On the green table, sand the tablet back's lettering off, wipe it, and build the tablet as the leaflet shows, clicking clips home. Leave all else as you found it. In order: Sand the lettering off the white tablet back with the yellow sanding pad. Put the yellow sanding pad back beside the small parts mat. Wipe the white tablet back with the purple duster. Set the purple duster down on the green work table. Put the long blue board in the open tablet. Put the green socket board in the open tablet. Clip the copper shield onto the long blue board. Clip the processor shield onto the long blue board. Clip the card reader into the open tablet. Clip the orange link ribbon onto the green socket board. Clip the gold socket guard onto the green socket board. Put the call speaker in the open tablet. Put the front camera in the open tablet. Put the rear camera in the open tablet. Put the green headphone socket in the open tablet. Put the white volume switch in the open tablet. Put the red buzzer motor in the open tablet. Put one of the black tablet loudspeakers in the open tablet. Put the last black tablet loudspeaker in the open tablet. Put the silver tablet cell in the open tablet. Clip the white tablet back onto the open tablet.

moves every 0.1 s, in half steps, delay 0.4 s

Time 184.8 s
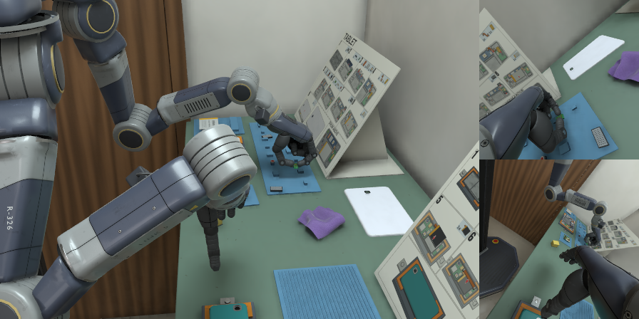C526 R491615410499600509494491599096t515488623i521606624m504606625r487607622l472604602e436607358 L530635510503600501401503490000t518465606i519445608m506456565r490459557l479460552e433615523

L432500593
L433500592
L433498592
L441500583
L454504561
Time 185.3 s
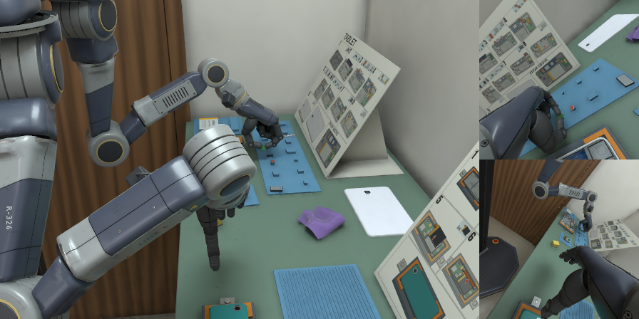C526 R491615410499600509494491599096t515488623i521606624m504606625r487607622l472604602e436607358 L512635535503600500401503489000t518465606i519445608m506455563r490458556l478459551e420618509

L471512537
L487524516
L495524504501498502500
hold
L500502500
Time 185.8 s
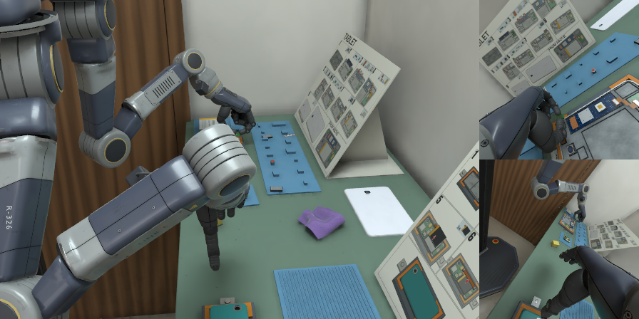C526 R491615410499600509494491599096t515488623i521606624m504606625r487607622l472604602e436607358 L496635557503600500401503489000t518465606i519445608m506455563r490458556l478458551e420618509

hold
hold
L498500501500502500500
L498502501
L498504501
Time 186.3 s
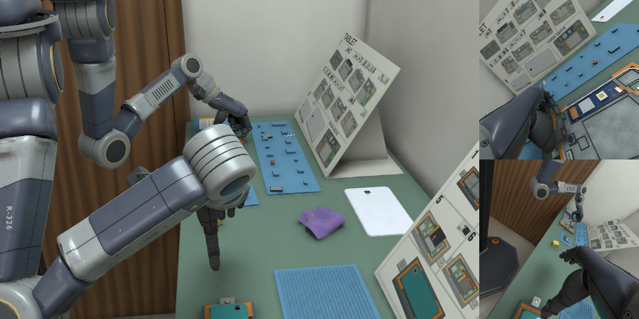C526 R491615410499600509494491599096t515488623i521606624m504606625r487607622l472604602e436607358 L495639559503600500401503488000t518465606i519445608m506455563r490458556l478458551e420618507

L498504501
L500504500
L500502497
L502502496
hold
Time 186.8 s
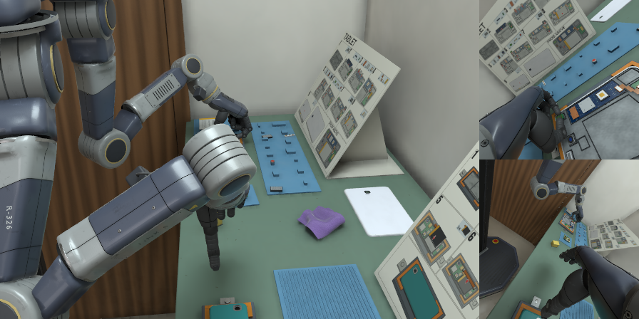C526 R491615410499600509494491599096t515488623i521606624m504606625r487607622l472604602e436607358 L495640560502600500401502489000t518465606i519445608m506455563r490458556l478458551e420618507

hold
L498502501
hold
hold
Lt500498499i500502498
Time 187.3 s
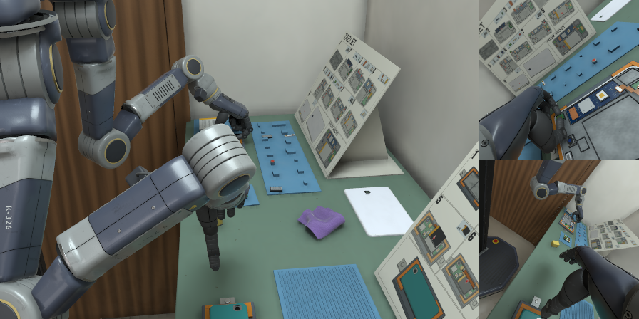C526 R490615410499600509494491599096t515488623i521606624m504606625r487607622l472604602e436607358 L495640559502600501401503489000t518466606i519445608m506455563r490458556l478458551e420618507

Lt499500500i500501500
Lt500502500i500498500
Lt500503500i499497500
L497500500t500503500i499496500
hold
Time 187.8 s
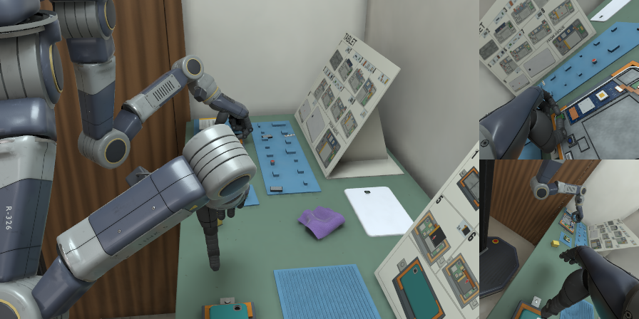C526 R491615410499600509494491599096t515488623i521606624m504606625r487607622l472604602e436607358 L495640560503600500401503489001t518466606i519445608m506455563r490458556l478458551e420618507

L497498500t500502501
L497494500t500502501
L498494501
L498496501t500499500i500498500m500501503r500501502l500501501
Lt500498500m500500506r500502506l501503503
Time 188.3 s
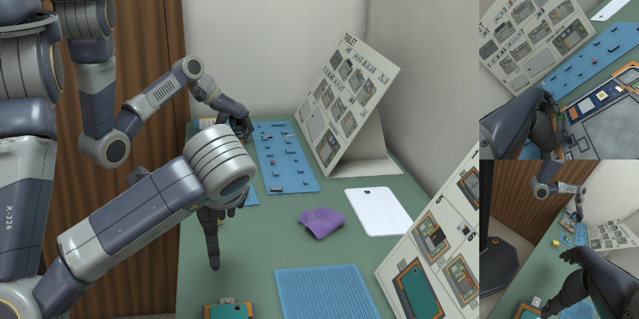C526 R491615410499600509494491599096t515488623i521606624m504606625r487607622l472604602e436607358 L495640559502600500401502489005t517468606i518441608m506455563r490458556l478458551e420618507

Lt500498500m500500506r500501505l500501504
Lm500500506r500501503l500501503
L500488500t500508500i499491500m500501505r500500502l501501506
L501470502t499510501i498490500r500500502e496498527
L519466507500498500500m500500502r500500502
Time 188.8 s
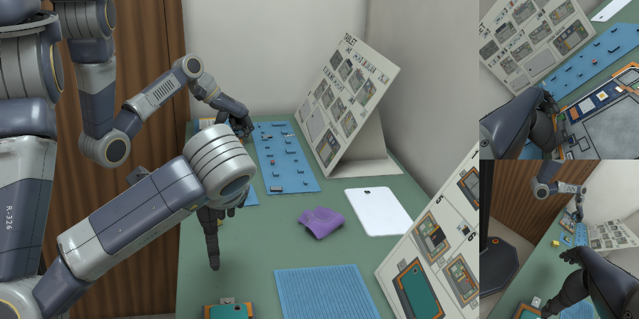C526 R491615410499600509494491599096t515488623i521606624m504606625r487607622l472604602e436607358 L495639560502600500401502489006t517468607i518440608m506456566r490459558l478459552e420618508

L550482516500492500500t499504500m500500501r500500502
L580496525499490498500t500501499i500499500m500500501r500500502
L596502532499486498500r500500502
L602504535500484500500
L602504535502484499500
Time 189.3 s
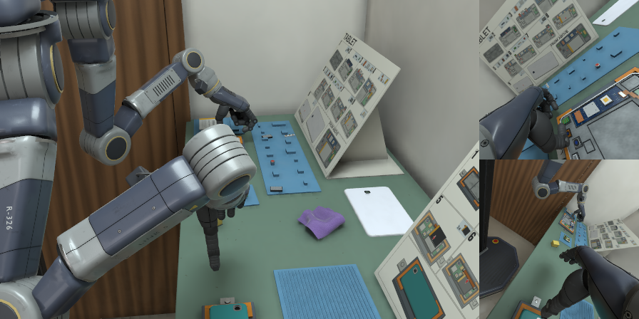C526 R491615410499600509494491599096t515488623i521606624m504606625r487607622l472604602e436607358 L497635560502600501401502488018t517477607i517430608m506457573r490459563l479461559e419618513

L590502530500486497500
L568500522500490497500e542472541
L541500512502494499500
L517500504
hold
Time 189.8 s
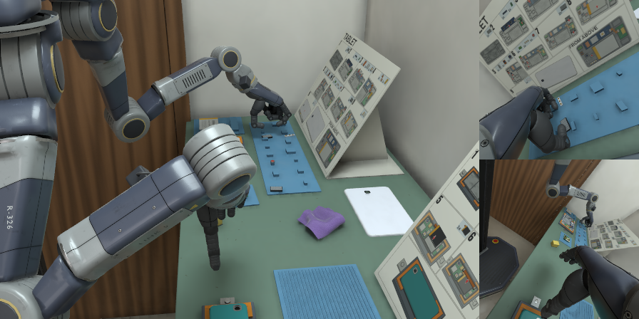C526 R491615410499600509494491599096t515488623i521606624m504606625r487607622l472604602e436607358 L522635569501600500403501476020t517478606i517429608m506457574r490460565l479461559e430611535

hold
L497498500
L499510498
L503530495
L505538493
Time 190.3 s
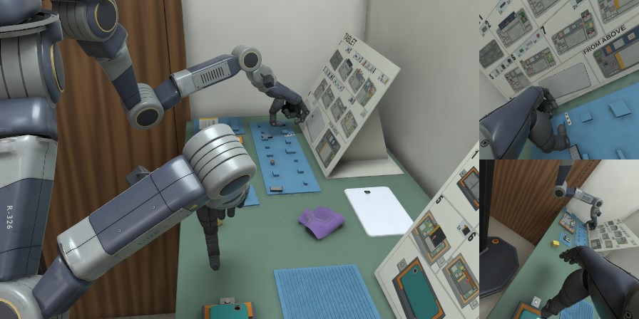C526 R491615410499600509494491599096t515488623i521606624m504606625r487607622l472604602e436607359 L532636572502600500404502471020t517478606i517429608m506457574r490460565l479461559e436607541

L503532495
L500518497
L497508500
hold
hold
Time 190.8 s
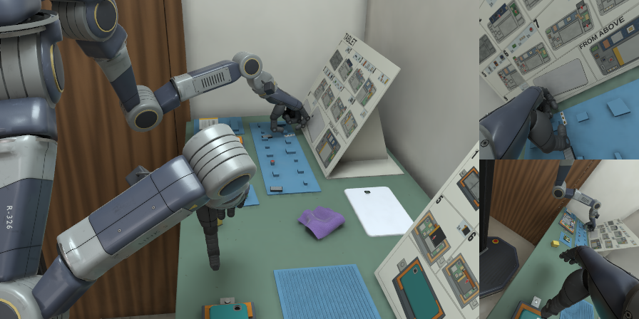C526 R491615410499600509494491599096t515488623i521606624m504606625r487607622l472604602e436607358 L533641571502600500404502472020t517478606i517429608m506457574r490460565l479461559e436608539

L499498498
Lt501495500i501505500
hold
Lt500496500i500505500
Lt500498500i500505500
Lt499501499i500502499
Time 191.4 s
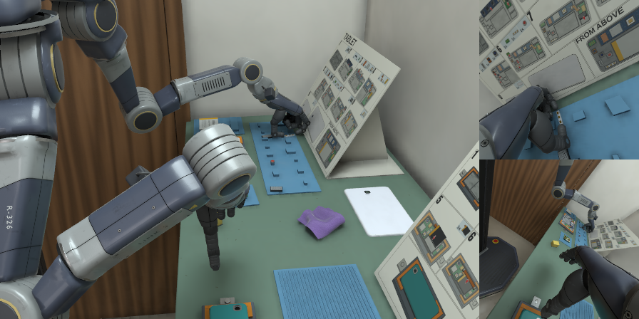C526 R491615410499600509494491599096t515488623i521606624m504606625r487607622l472604602e436607358 L533643571502600501404502471020t517477606i517429608m506457574r490460565l479461559e436608539

Lt500498498i501504497m500500498r500500498l500499498
Lt500497498i501504497m500500497r500500497l501500497
Lt501495498i501505498m500500497l501500497
L497488500t500496499m500500497r500500497l501500497
L497472500m500500497r499500497
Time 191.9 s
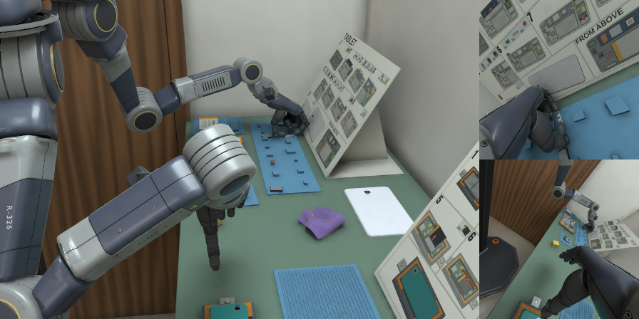C526 R491615410499600509494491599096t515488623i521606624m504606625r487607622l472604602e436607358 L533643571502600501404502472015t517475607i517434608m506457574r490460565l479461559e436608539

L494462499500496500500m500500497l500500498
L489466496500492500500m500500497r500500497l500500498
L470474491500480500500
L441486482500462500500m500500497r500499497l500499498
L417494475500446500500
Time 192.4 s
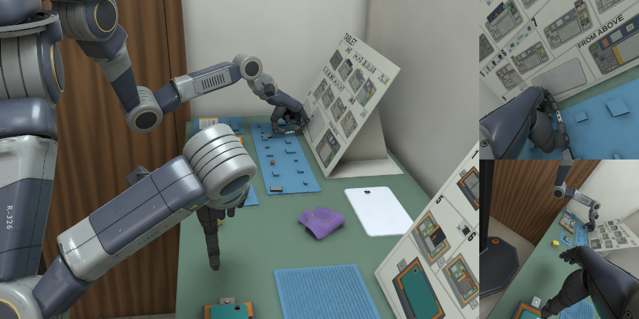C526 R491615410499600509494491599096t515488623i521606624m504606625r487607622l472604602e436607358 L533640571502600501404502471014t518474607i518434608m506457569r490460561l480461555e436608539

L405498473500438500500
L400498471500434500500m500499498r500499499l500499499
L400498471501432502500
L400500471500434503500
L400500471498434501500m500499499r499499499l500499499
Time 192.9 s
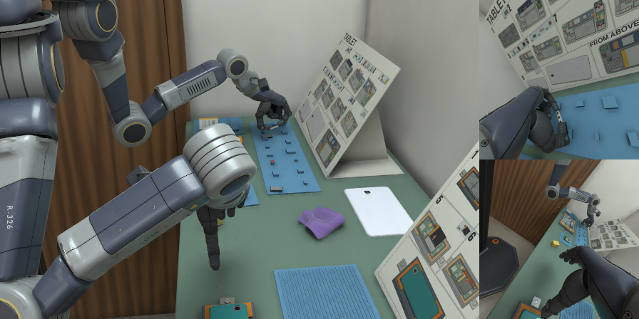C526 R491615410499600509494491599096t515488623i521606624m504606625r487607622l472604602e436607358 L519635567502600501419503442014t518474607i518434608m506457565r490459557l479460552e430614529

L400500471500434503500
L400498471500434503500
L410500473500440503500
L430506478500452503500e484492456
L454514486498470501500e489494462
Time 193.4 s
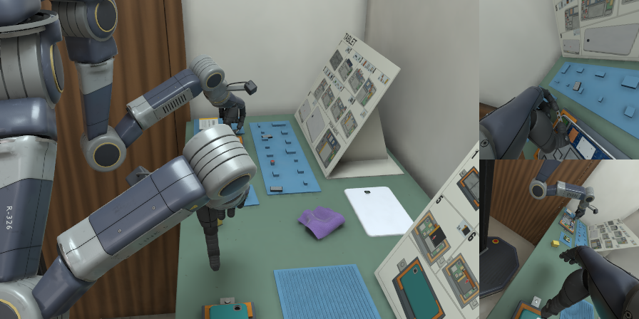C526 R491615410499600509494491599096t515488623i521606624m504606625r487607622l472604602e436607358 L492635559502600502468503405015t518474607i518434608m506455563r490458556l478458551e420618504

L478526495500486500500
L493526498
hold
L498502501
hold
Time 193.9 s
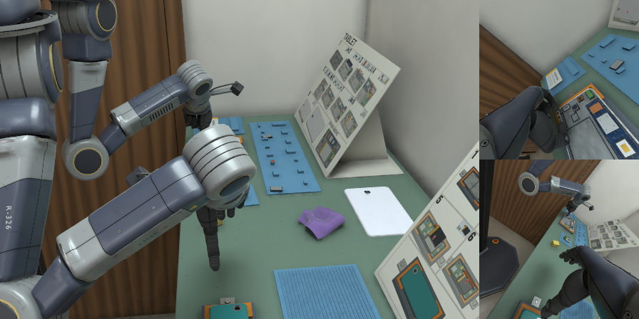C526 R491615410499600509494491599096t515488623i521606624m504606625r487607622l472604602e436606358 L474636553500600502511502401015t518474607i518434608m506455562r490458556l478458551e414617490

hold
L497502503498502501500
L497504503500504500500
L497504503500504500500
L497506500
hold
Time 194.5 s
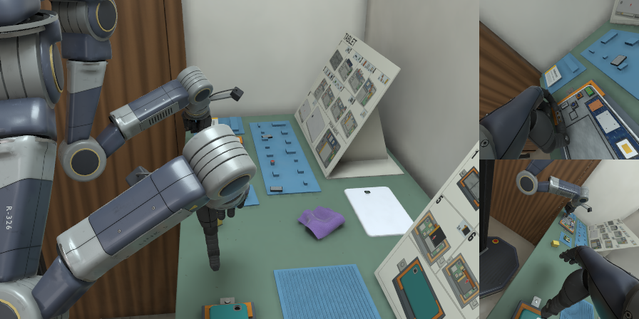C526 R491615410499600509494491599096t515488623i521606624m504606625r487607622l472604602e436607358 L474639553500600503511503401015t518474607i518434608m506455562r490458556l478458551e413616488

L502502499
hold
L502502499
hold
L497500500
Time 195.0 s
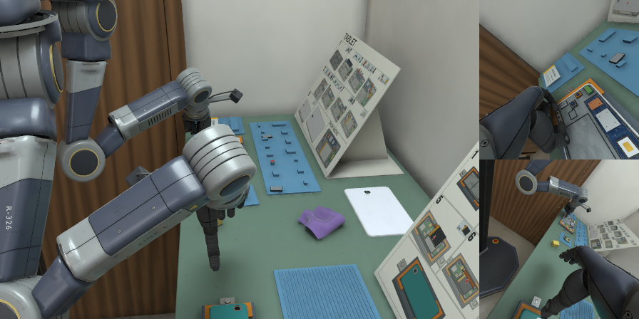C526 R491615410499600509494491599096t515488623i521606624m504606625r487607622l472604602e436607358 L474640553500600502509502400015t518474607i518434608m506455562r490458556l478458551e413616487

hold
hold
Lt500497498i501504499r500499500
Lt500499500i500501500r500499500
Lt500501500i500499500r500501500
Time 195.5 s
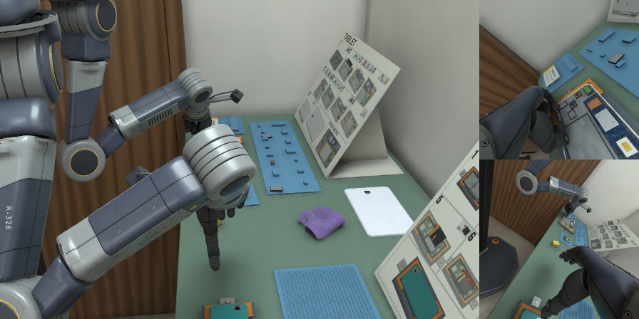C526 R491615410499600509494491599096t515488623i521606624m504606625r487607622l472604602e436607358 L474640553500600502509502400015t517474607i518433608m506455562r490458556l478458551e413616487

Lt500503500i500498500r500501500
L498502501i500497500
hold
L498500501t500502501
L500496500
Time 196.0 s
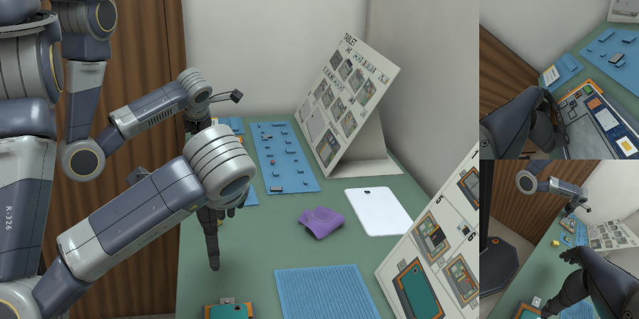C526 R491615410499600509494491599096t515488623i521606624m504606625r487607622l472604602e436607358 L474640553500600502509502400015t517474607i518433608m506455562r490457556l478458551e413616487

L502492499t499502501
Lt499500500m500501502r500500502l500501501
Lm500502507l500501503
Lt500499499i499500499m500502507r500501506l501502506
Lm500501507r500501504l501501504
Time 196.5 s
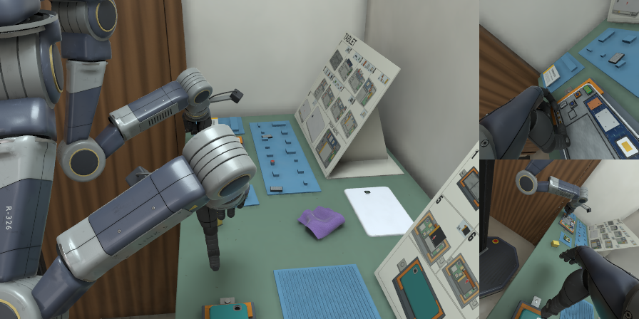C526 R491615410499600509494491599096t515488623i521606624m504606625r487607622l472604602e436607358 L474640553499600502509502400019t517477607i518430608m506455562r490458556l478458551e413616487

L498496501t501496500i500505500m500500506r500501507l501501506
L500480500t501495500
L505464496500506500500i501505500
L520472486500524500500t500497500i500504500
L539486475500544500500
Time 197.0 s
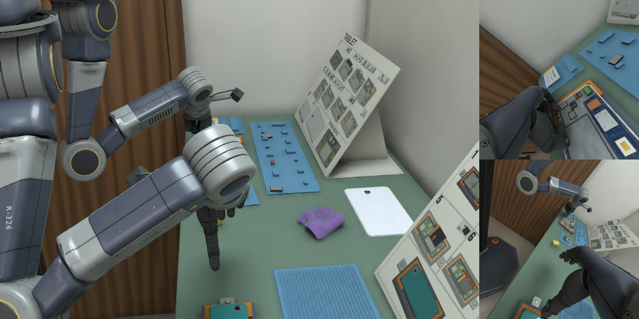C526 R491615410499600509494491599096t515488623i521606624m504606625r487607622l472604602e436607358 L474639553500600502509502400018t517477606i517430607m506457570r490459561l478460556e413616488

L551496468500556500500t500498500
L559498464499562498500t500499500
L562500465499566498500t500499499i500503499m500500499r500500499l500500499
L562498465502566499500t500499500i500500499m500499500r500500501l500501500
L562500462500566497500t500499500
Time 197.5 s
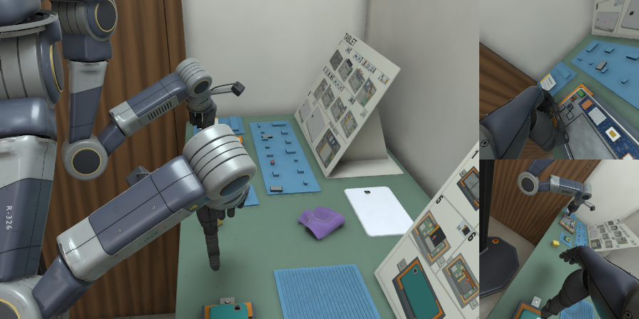C526 R491615410499600509494491599096t515488623i521606624m504606625r487607622l472604602e436607358 L479634550500600503491503400009t517471607i518437608m506457574r490460566l479461560e413617490

L562500462499566498500i500499500m500500501r500500501
L562498465499566498500
L562498465499566498500l500499500
L560500463499564498500
L559500464499562498500
